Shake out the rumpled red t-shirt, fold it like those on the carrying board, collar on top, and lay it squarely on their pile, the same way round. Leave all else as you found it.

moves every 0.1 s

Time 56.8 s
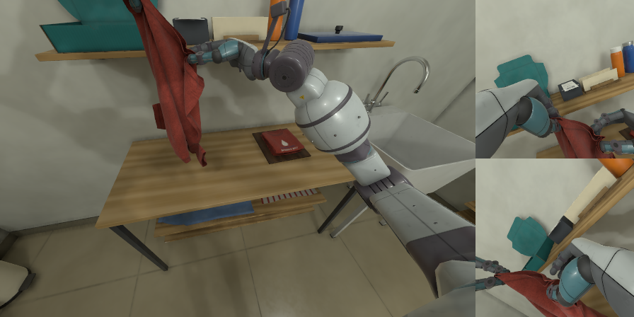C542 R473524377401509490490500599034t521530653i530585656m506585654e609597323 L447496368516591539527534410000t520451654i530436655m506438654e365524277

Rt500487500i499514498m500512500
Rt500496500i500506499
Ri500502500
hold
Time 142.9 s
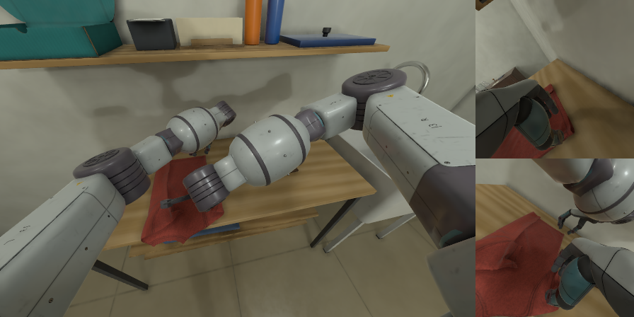C542 R473630334500600500478500598042t521527653i530589655m506590654e582541348 L452635408493600499598507516038t521471653i530413655m506413654e430573313

L503502500500494500500
hold
L500500500
hold
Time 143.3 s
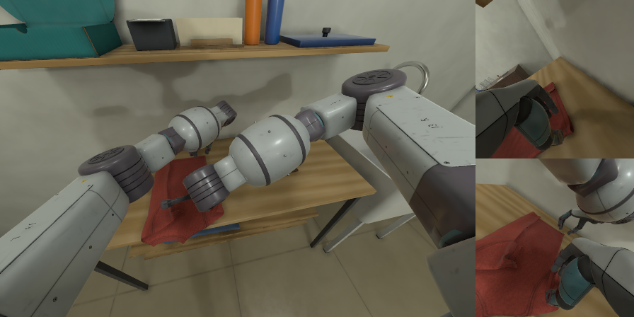C542 R473630334500600500478500598042t521527653i530589655m506590654e582541348 L453636408493600499597507521038t521471653i530413655m506413654e433572314

hold
hold
R501503500 L501502501t500498500i500501500m500501500
R503506501 L501504501t500499500i499500500m500499500
R504509501 L501506501t501492499i500504500m500502500
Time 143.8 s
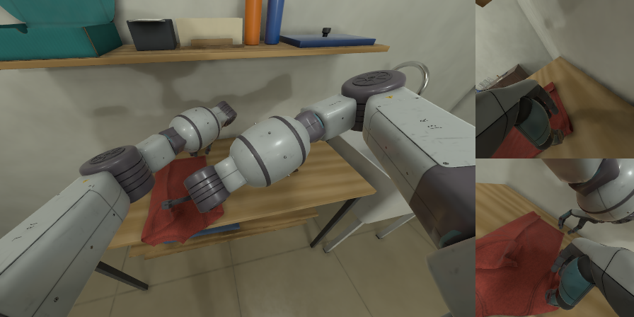C542 R474631334500600500478500598042t521527653i530589655m506590654e583542348 L453637409493600499597507521036t521470653i530414654m506413654e433573314

R504511501 L501507502t500499500i500501500m500501500
R504512501 L501507502t500499500m499500500
R504512501 L501507502t500491498i500506498m500503499
R505512501 L501508502t499500500i500501500m500501500e505498502
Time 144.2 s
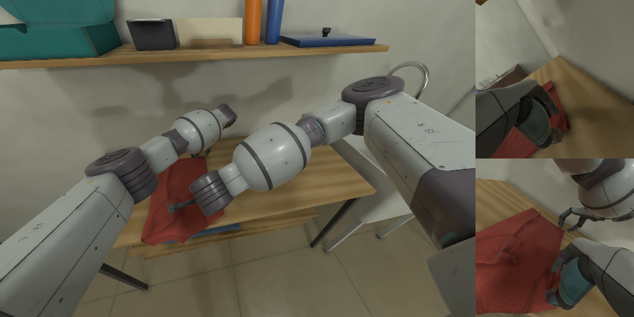C542 R475636335500600500478500598042t521527653i530589655m506590654e584545348 L453640409493600499597507521030t522466653i530416654m506415654e435574314

R505512501 L502508502t500499500e505495503
R505511501 L502507502t500495499i500503500m500502500e504496502
R504511501 L502507501t500502500i500499500m500499500e504497502
R504509501 L501505501t500504501i500499501m500501501e504498503
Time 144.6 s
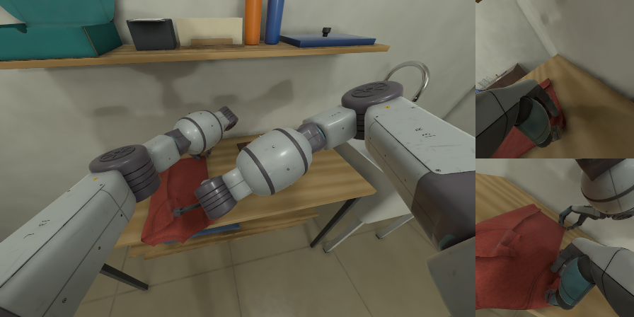C542 R478641335500600500478500598042t521527653i530589655m506590654e586548347 L454643410493600499597507521024t522462652i530419654m506416654e437572315

R503507501 L500503502i500498501e503496502
Lm500501500
R500501500
L500501499
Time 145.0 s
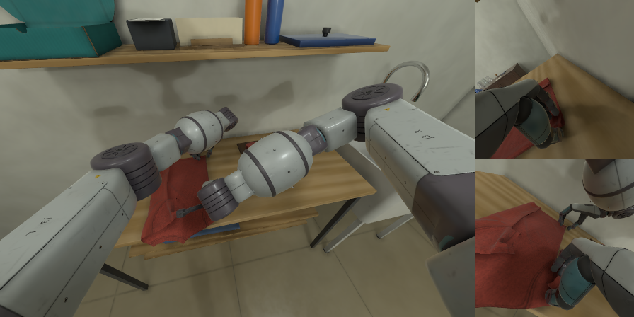C542 R478643335500600500478500598042t521527653i530589655m506590654e586549347 L454644410493600499597507521030t521467653i530417655m506417654e438571316

hold
hold
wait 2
L499500501
hold
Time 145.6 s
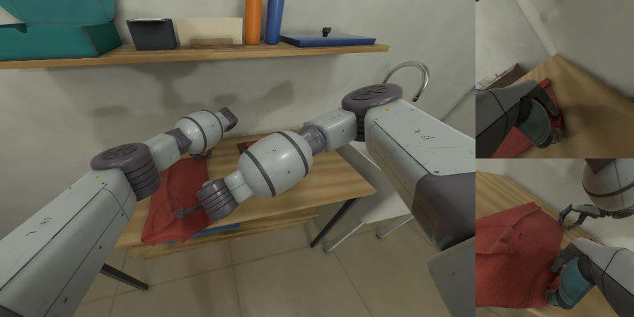C542 R478643335500600500478500598042t521527653i530589655m506590654e586549347 L454644411493600499597507521030t521468653i530417655m506417654e438571316

hold
hold
Rt500504500i500496500m500497500 L499501499t500496500i500505500m500503500
Rt500505500i500495500m500495500 L497501499t500494500i500506500m500505500
Rt500505500i500495500 L497501499i500507500
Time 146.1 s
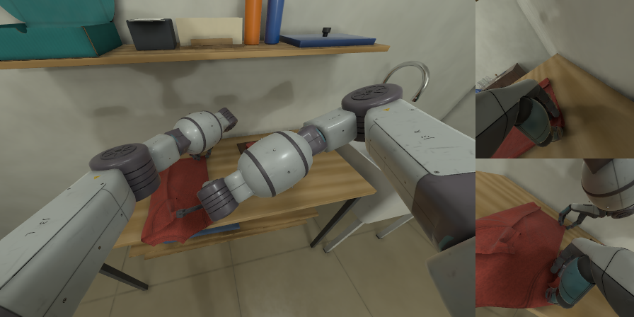C542 R478643335500600500478500598035t522530653i530585655m506586654e586549347 L453644410493600499597507521022t521463653i530422655m506420654e437571315

Rt500504500i500495500m500495500 L497500500t500495500i500507500m500505500
Rt500504500i500495500m500495500 L497500500t500495500i500507500m500505500
Rt500504500i500494500m500495500 L497500499t500495500i500507499m500505500
Rt500504500i500494500m500495500 L498500499t500495500i500507499m500505500
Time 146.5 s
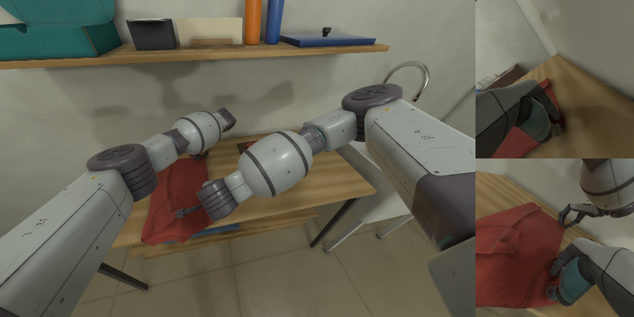C542 R478643335500600500478500598024t522535653i530578655m506580654e586549347 L452644410493600499597507521009t522458653i530430655m506426654e436571315

Rt500504500i500494500m500495500 L497500499t500495500i500506500m500505500
Rt500504500i500494500m500495500 L497500500t500495500i500505500m500505500
Rt500504500i500494500m500495500 L497500500t500495500i500505500m500505500
Rt499504500i500494500m500495500 Lt500495500i500505499m500505500
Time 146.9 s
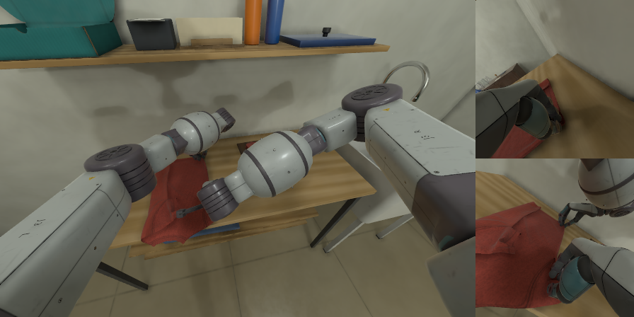C542 R478643335500600500478500598012t522540653i530571655m506574654e586549347 L451644410493600499597507521000t522453654i530435655m506432655e435572315

Rt499505500i500494500m500495500 Lt500494500m500505500
R500499500t500505500i500494500m500495500 Lt500492499m500505500
Rt500505500i500493499m500495500 Lt500494499i500502499m500501500
Rt500505500i500494499m500495500 Lt501485495i499510497m500503498
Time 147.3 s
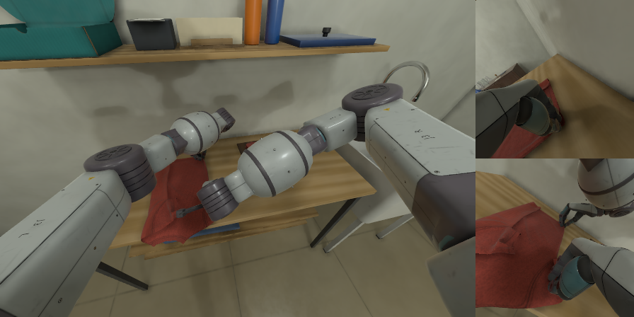C542 R478643335500600500478500598001t521545653i530565655m506568655e586549347 L451644410493600499597507521000t521452655i530436655m506436655e435572315

Rt500505500m500495500 Lt503475490i499517493m501507496
Rt500506500m500495500 Lt504468486i499522491m501510495
Rt500507499m500495500
Rt500508499 Li499520491
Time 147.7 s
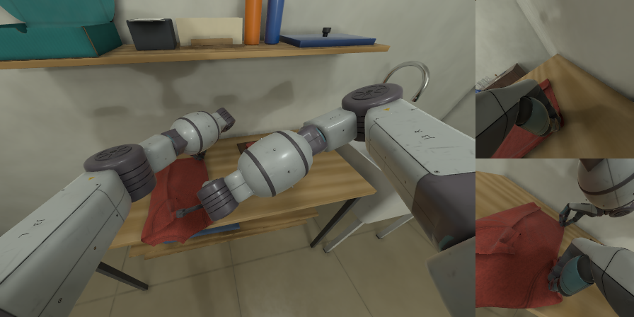C542 R478643335500600500478500598000t521548654i530564655m506563655e586549347 L451644410493600499597507521000t520450654i528438654m506436654e435572315

Rt501509497i500493497m500497498
Rt502520493i499486495m501494496
Rt504530488i498480492m501491495
Rt504531487i498480491m501490495
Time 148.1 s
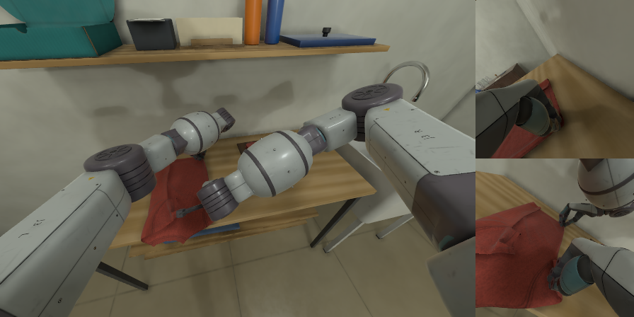C542 R478643335500600500478500598000t521551654i532559654m506563655e586549347 L451644410493600499597507521000t520450654i529438655m506436655e435571315

hold
R500497500 L499499499500500497500
R500494500 L497497499501500495500
R499491500 L495496499501500493500
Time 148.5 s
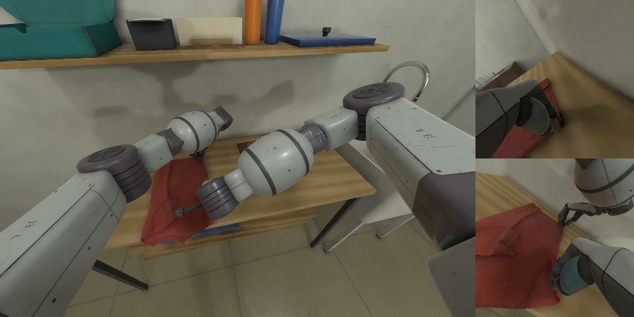C542 R478641335500600500478500598000t520551654i530560654m505563655e587548347 L450644410498600500598502521000t520450654i529438655m506436655e432572314

R498490499 L496495499501500492500
R498489499 L495494499502500491500
R498488499 L496494499502500490500
R497488499 L494495498502500489500
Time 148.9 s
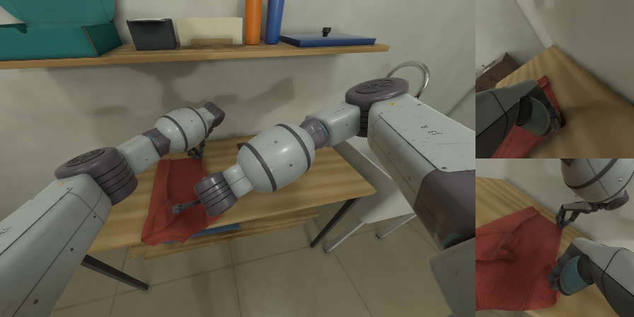C542 R477636335500600500478500598000t520551654i530560654m505563655e587545347 L449641409512599503597488521000t520449654i529438655m506436655e423572312

R495488499 L494495498502500489500
R493489499 L494495499502500490500e478499493
R491489498 L495495499502500490500
R490490498 L495495499501500490500
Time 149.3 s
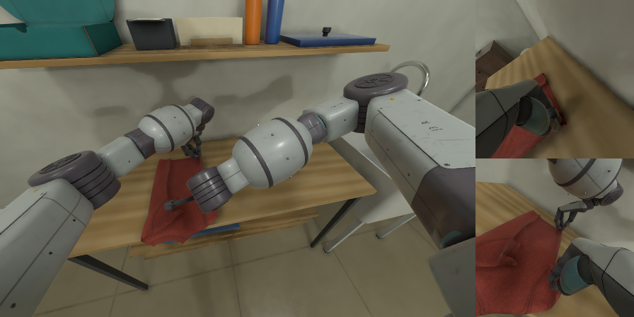C542 R475631334500600500478500598000t520551654i530560654m505563655e584543348 L448639409525597506595475521000t520449654i529438655m506436655e413572308

R490491497 L496496499501500491500
R490493498e488495502 L496496499502500493500
R492495498e490494502 L498497499502500494500
R495497498 L498497500501500496500
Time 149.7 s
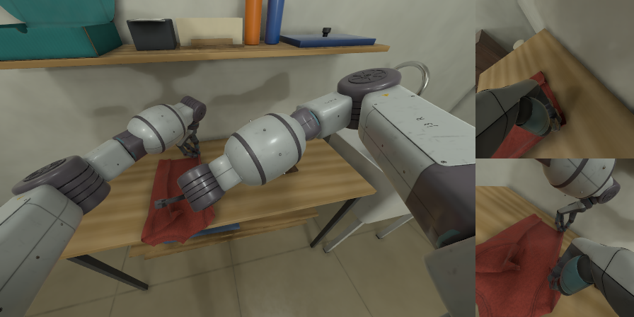C542 R471628333500600500478500598000t520551654i530560654m505563655e579541349 L447637409535593508591464520000t520449654i529438655m506436655e407574305

hold
hold
R501500501
hold
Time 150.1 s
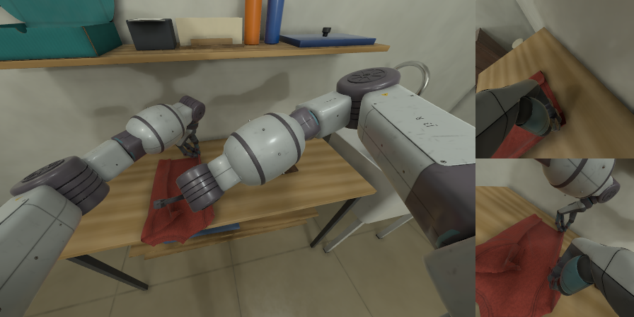C542 R470628333500600500478500598000t520551654i530560654m505563655e579540349 L447637409537593508591462520000t520449654i529438655m506436655e407574305

hold
hold
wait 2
R496498499 L499500499500500498500
R492495498 L498500499500500496500
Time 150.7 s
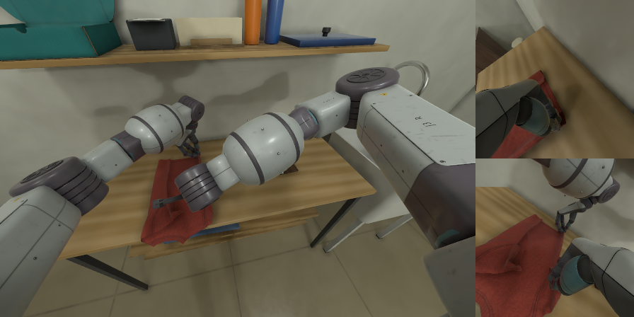C542 R469628333500600500478500598000t520551654i530560654m505563655e578540349 L446636408538592508590461520000t520449654i529438655m506436655e406574305

R489494498 L496500499501500495500
R488494498 L496500499501500494500
R488494497 L496500499501500494500
R487494497 L497500499502500493500
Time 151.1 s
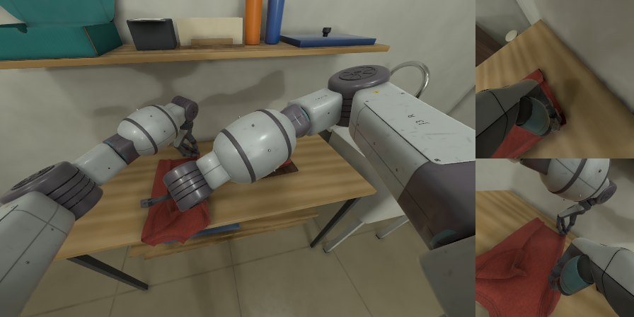C542 R464625332500600500478500598000t520551654i530560654m505563655e573539350 L445636408546588510586453519000t520449654i529438655m506436655e403576302

R486495497 L497500499502500493500
R485495497 L496499499502500492500
R484496497 L496500499501500491500
R484497497 L495501499501500491500
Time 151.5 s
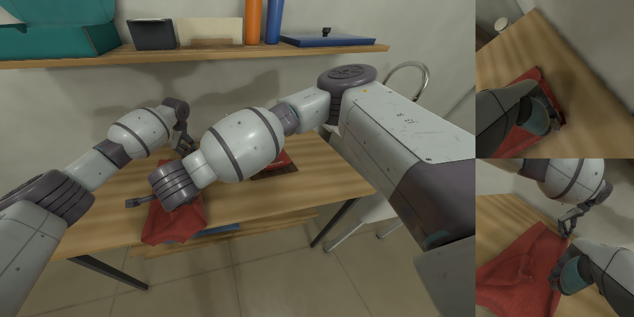C542 R457623330500600500478500598000t520551654i530560654m505563655e566539350 L444636408557582512580442518000t520449654i529438655m506436655e398579299

R484498496 L495501499502500491500
R483499496 L495500499502500491500
R483500496 L494500498502500491500
R483501496 L494500499502500491500
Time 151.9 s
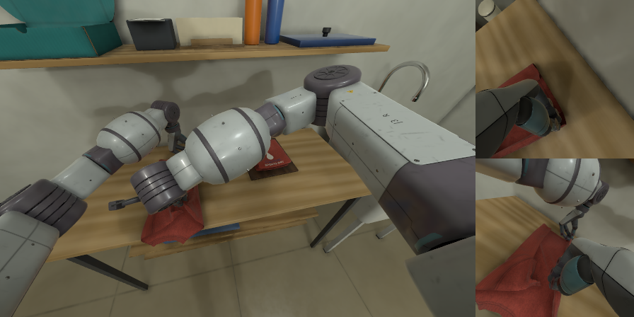C542 R450623329500600500478500598000t520551654i530560654m505563655e558539351 L442635407567573515571432516000t520449654i529438655m506436655e394582295

R482504497 L495501499502500490500e489506490
R482506496 L495502499502500490500
R482507496 L494502499502500491500
R482507496 L495501499502500491500
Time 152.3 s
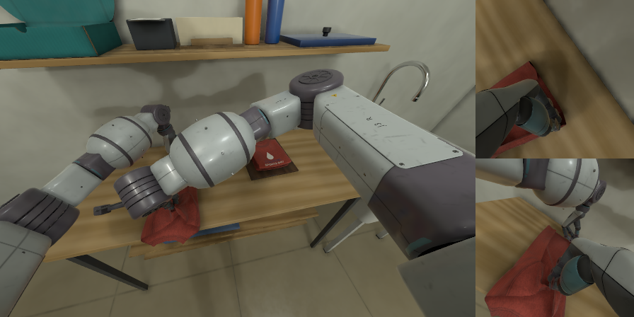C542 R442625327500600500478500598000t520551654i530560654m505563655e549541350 L441635407576562517561422514000t520449654i529438655m506436655e390585291

R484508497 L494502498502500491500
R485509497 L494503498502500492500
R485509497 L495502499502500492500
R487509497 L495503498502500492500
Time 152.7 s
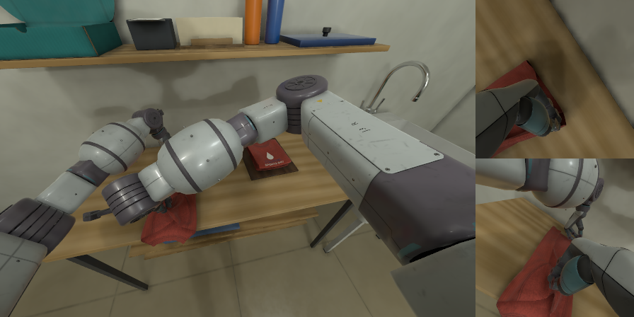C542 R436628326500600500478500598000t520551654i530560654m505563655e542545349 L439636406583553518552415511000t520449654i529438655m506436655e388589287

R488509497 L495503498502500492500
R488509497 L494503499502500493500
R489509498 L495503499501500493500
R491509498 L495503499501500493500
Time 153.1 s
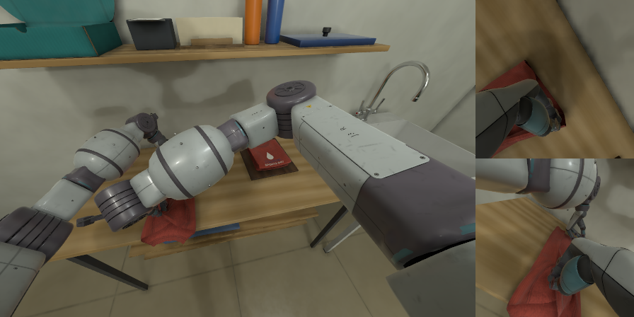C542 R431632324500600500478500598000t520551654i530560654m505563655e536547348 L437637406588543519542410509000t520449654i529438655m506436655e387592284

R492509498 L496503499502500493500
R492509498 L496504499501500494500
R492509498 L496504499501500495500
R494508499 L496502499501500495500
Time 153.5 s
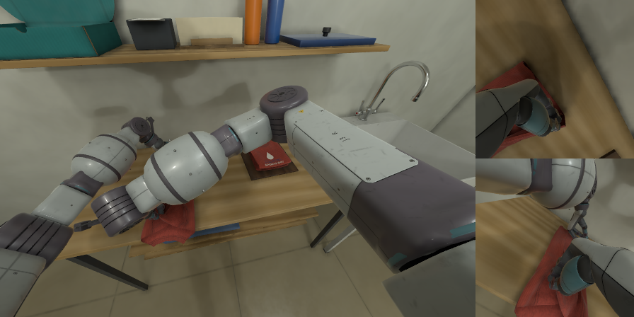C542 R427637323500600500478500598000t520551654i530560654m505563655e532550347 L435638405592534520533406507000t520449654i529438655m506436655e387595282

R495507499 L497503499501500495500
R496506499 L498503499501500496500
R497504499
hold
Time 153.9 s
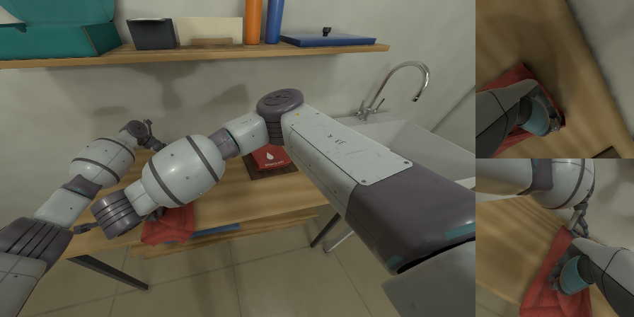C542 R425639323500600500478500598000t520551654i530560654m505563655e531552347 L434638405593529520529404506000t520449654i529438655m506436655e387597280

R500500500
hold
hold
R500501500 L498500500500500498500
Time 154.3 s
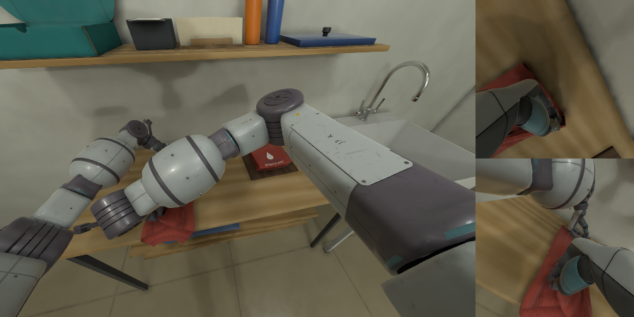C542 R425639323500600500478500598000t520551654i530560654m505563655e531552347 L434638405593529520529404506000t520449654i529438655m506436655e386597280

R500502500 L497500500500500497500
R500503500 L496501499501500496500
R500504500 L496501499501500496500
R500504500 L495501499501500496500
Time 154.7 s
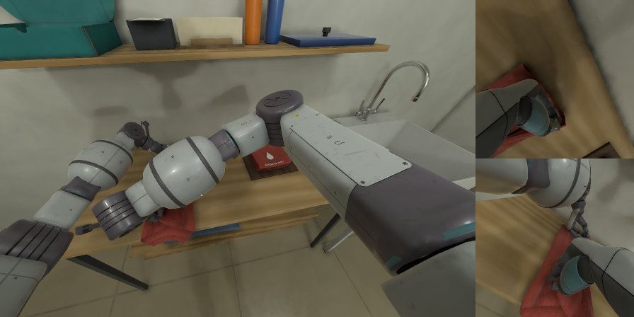C542 R425640323500600500478500598000t520551654i530560654m505563655e530553347 L432638405595524521523403505000t520449654i529438655m506436655e386598280

R500503500 L496501499501500496500
hold
hold
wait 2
Rt504525490i499485494m501493496 L499501500t504473489i500516493m500507496
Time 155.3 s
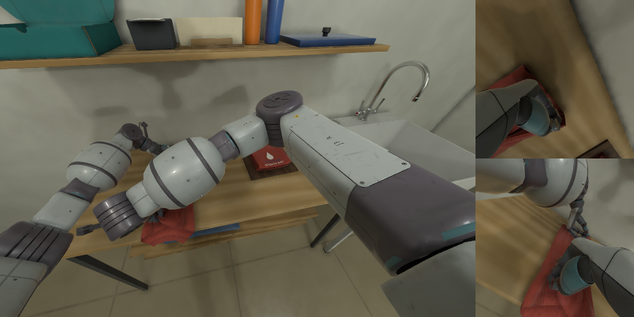C542 R425641323500600500478500598000t520551654i530560654m505563655e530553347 L431638405596521521520402504000t520449654i529438655m506436655e386599279

Rt502505497i500502500m500506499 L499500500500500501500t503490495i501503498m500498498
Rt502488499i499521501m500519500 L499499500t501508499i500487500m500488500
Rt501481501i498529501m500526502 L499498500499500501500t501515500i499484501m501487499
Rt502480501i501522500m501520500 L499499500t501518501m500484501
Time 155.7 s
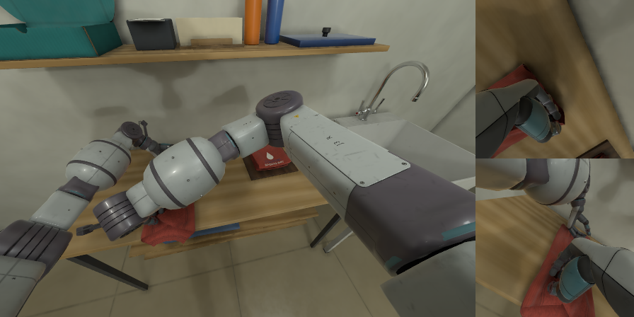C542 R425641323500600500478500598025t522538653i531582655m505584656e530553347 L431636405595523521522403505011t521458653i531426655m506428653e386598280

R500499501t499484500i499512499 L499500500500500501500t500510501i499491500m500485501
L498501499500500501500m500486502
R499499501 L497501499500500501500m500488502
L496500499499500503500i500499500m500490502
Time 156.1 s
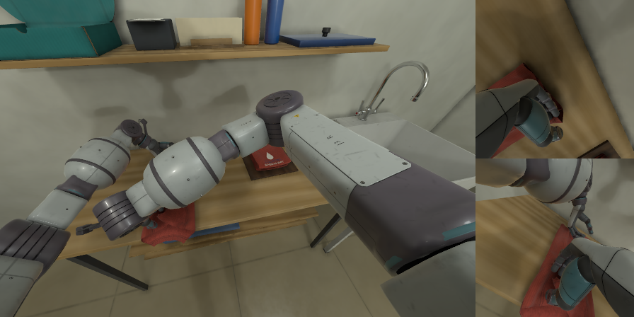C542 R425640323500600500478500598042t521527653i530589654m506590654e530553347 L431635405595525521524403505025t521465654i530420655m506420654e385597280

R499499500 L495498499499500506500e494490501
R500497500 L493496499499500508500
R501494500 L491494499498500509500
R501490500 L491493498498500509500m500504500
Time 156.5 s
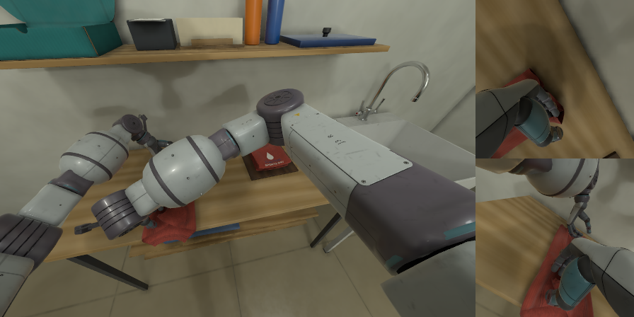C542 R426639323500600500478500598042t521526653i530589654m506590654e531552347 L428634404591536520535407508028t521465654i530420655m506412655e383593280

R501487501 L491491498498500509500m500507500
R502487501 L491493498498501509500m500507499
R502487502 L492493499498501509500
R503488502 L493494499499501509500
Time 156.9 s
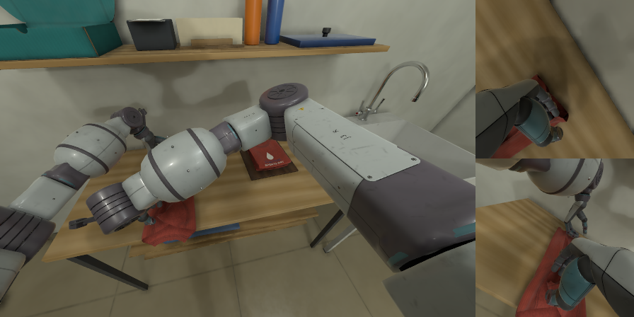C542 R426633324500600500478500598043t521526653i530589654m506590654e532549347 L424631403585550518549413511025t521465654i530420655m506419654e381588282

R504489503 L494495499499502509500
R507491505 L495494499499503508500
R511492508 L495494500499503508500
R517493512 L495495500500504508500
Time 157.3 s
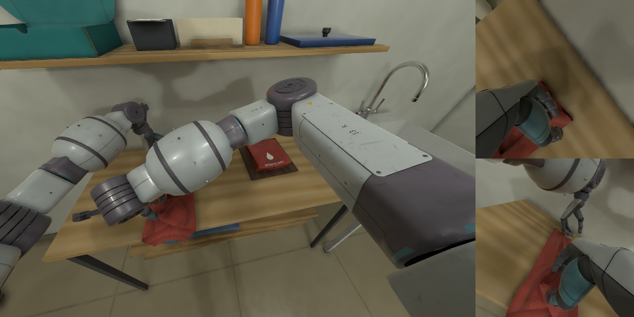C542 R430629327500600500478500598043t521526653i530589654m506590654e536546349 L421629403579560514559420509025t521465654i530420655m506420654e381583283

R521492516 L496495500500505507500
R525492519 L496496499499504507500
R527493521 L497495500500504507500
R529494522 L497495500500504507500
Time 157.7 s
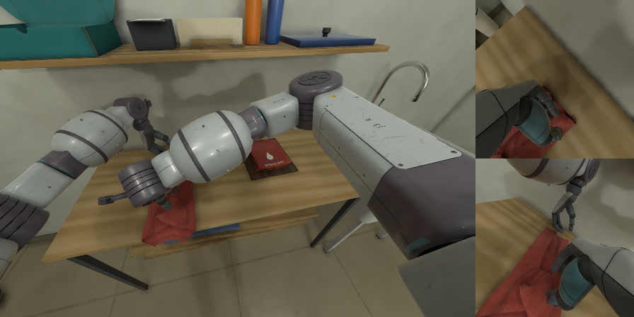C542 R441626335500600500478500598043t521526653i530589654m506590654e549542350 L419628402573568509568427505025t521465654i530420655m506420654e381580285

R530495523 L496496499499504508500
R529495522 L496496500500505508500
R529496521 L497495500500505507500
R527497520 L497496499499504507500
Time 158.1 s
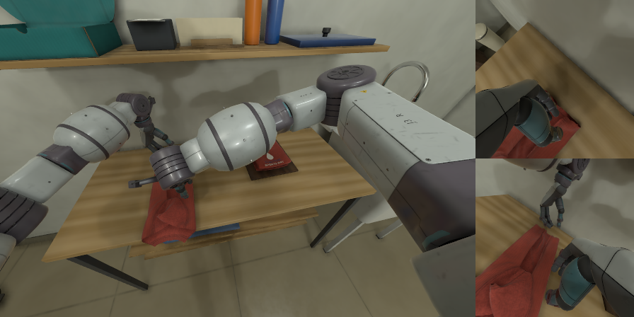C542 R454624345500600500478500598043t521526653i530589654m506590654e566539350 L417626401565576504576435501025t521465654i530420655m506420654e381576287

R524497518e529492497 L497496500500504507500
R522497516 L498496500500504508500
R520497515 L498497500499504508500
R520498514 L499496500500504507500e500490505
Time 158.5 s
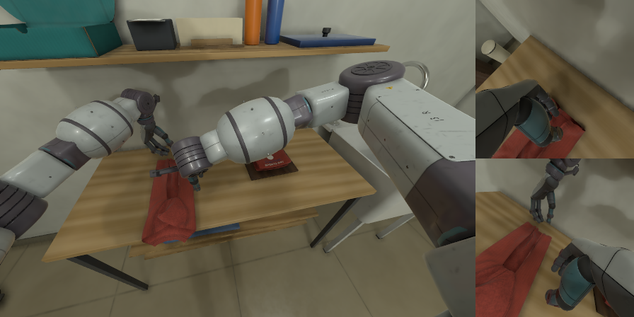C542 R463622352500600500478500598043t521526653i530589654m506590654e578537349 L416625401556583500583444496025t521465654i530420655m506420654e382573289

R520499514 L499497500500504507500
R519499514 L499497500500504507500
R518498514 L500497500499505507500
R519499513 L500497500499505508500
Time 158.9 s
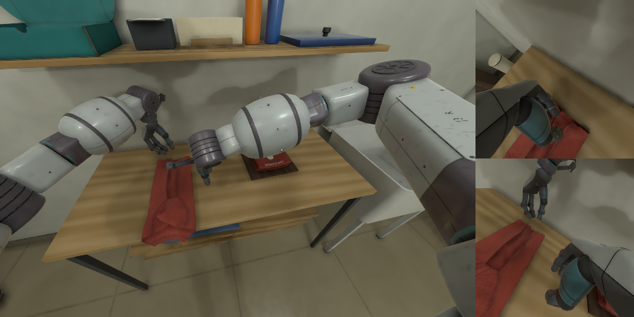C542 R471622357500600500478500598043t521526653i530589654m506590654e588536347 L415624401548588496587452491025t521465654i530420655m506420654e382569290

R517500512 L500497501500504507500
R510500507 L500499500500502504500
R503500502
L499500500
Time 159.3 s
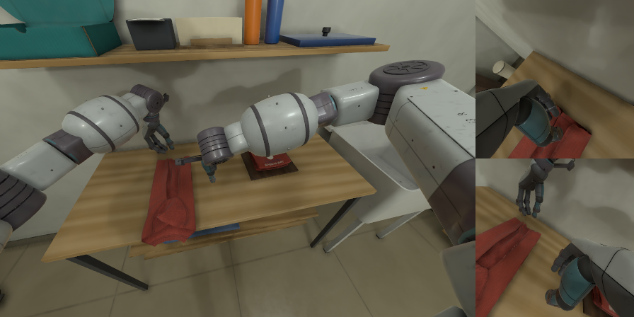C542 R475622361500600500478500598043t521526653i530589654m506590654e593536345 L415623401542591494590458488025t521465654i530420655m506420654e382568291

hold
R500500501t500501500i500499500m500499500 Lt500501500i500498500m500498500
R498500506500499500500t500505500i500496500m500496500 L500501500501504501500t500503500i500496500m500496500
R496500511e497495501 L499502500502507502500
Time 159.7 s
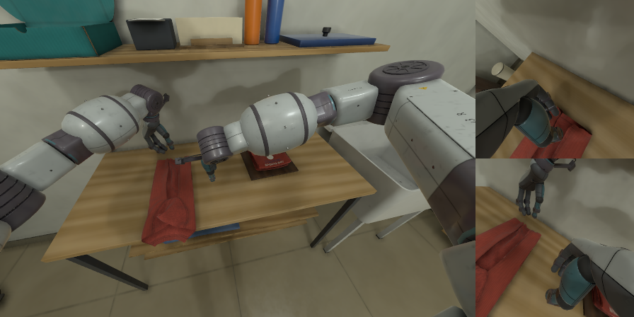C542 R475622362500600500478500598040t521528653i530588654m506588654e593536345 L415623401541591494590458486027t521466654i530418655m506418654e382568291

R494500514500498500500i500496500m500496500 L497503500502509502500
R492500516500497500500t501505500m500499500 L496502500503510501500
R491500517500497500500t500499500i500500501 L497502500503511502500
R491500517500497500500t500501500i500499500m499500500 L497503499503512502500
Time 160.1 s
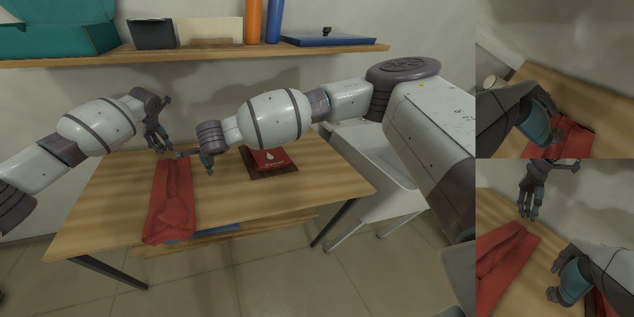C542 R472622369501600500474501596032t521532653i530585655m506585654e591534346 L413624401537593491587462468031t521468654i530416655m506416654e380568289

R490500519501496501500t501508498i500493498m500496499 L496503499503514502500
R489501520501496501500t500499500i500499499m500501500 L496504499503514502500e490498491
R488502519500496500500t500498501i500502501m500500501 L496504500504514503500
R488502519500496500500i500504501 L496503500504515503500
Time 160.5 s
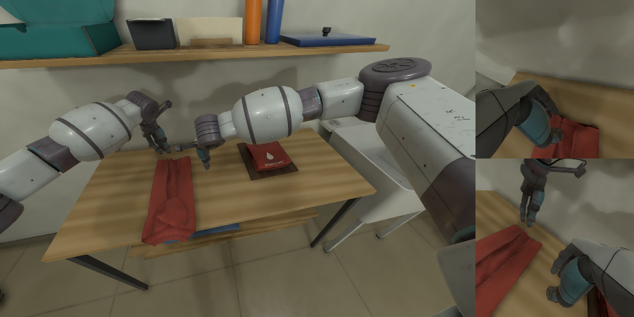C542 R467622377500600500469500595030t522533653i530583654m506585654e587535347 L411626401531594489581467451031t521468654i530416655m506416654e376568285

R487502519500496500500 L496504499504516502500
R486501520500496501500 L496504499504516502500
R485501519501496501500 L495504499504517503500
R485502519501496500500 L495503499505517503500
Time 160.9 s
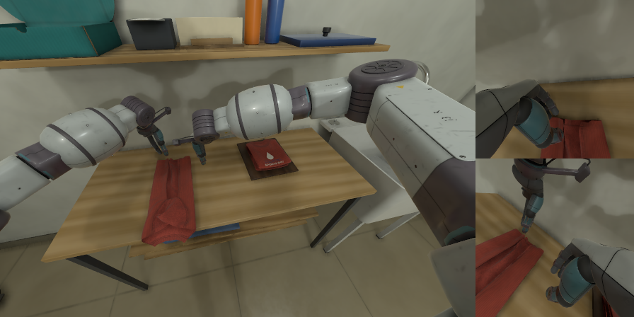C542 R460623386500600500462500592032t521532653i530584654m506584655e583536348 L409628400523596487565475428031t521468654i530416655m506416654e372569281

R484502518500496500500 L495503499505517503500e489499488
R484502517500496501500 L495504499504517503500e490498489
R484502516501496501500 L496503499504517502500
R485504516501496500500 L495504499504516502500
